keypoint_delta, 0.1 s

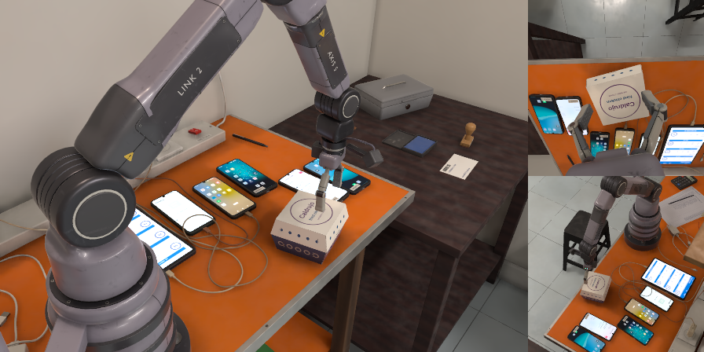R 126 552 755, 0 100 0, -47 0 -88, 77. Camera 684, 0 56 83, 100 0 0

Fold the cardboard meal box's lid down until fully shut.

R500456500507500513493500487
